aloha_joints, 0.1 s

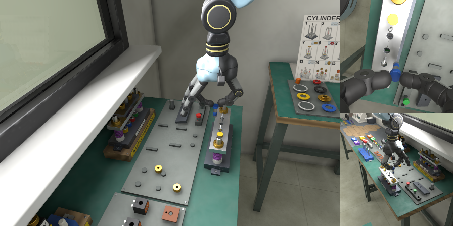R joints 24 47 27 97 -29 44 -3, 752 -69 143, -2 -1 -100, 94 34 -3, 11, tips 0 -19 159, 30 99 175, 0 15 160, -30 99 175. Torso joints 569. Camera 610 511 561, 37 -71 -60, -90 -42 -7
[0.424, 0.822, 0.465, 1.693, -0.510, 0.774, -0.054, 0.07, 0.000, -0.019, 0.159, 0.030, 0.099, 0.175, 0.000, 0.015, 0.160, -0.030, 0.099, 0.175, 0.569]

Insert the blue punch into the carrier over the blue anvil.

[0.383, 0.789, 0.457, 1.770, -0.499, 0.732, 0.015, 0.00, 0.000, -0.010, 0.153, 0.030, 0.099, 0.175, 0.000, 0.001, 0.153, -0.030, 0.099, 0.175, 0.569]
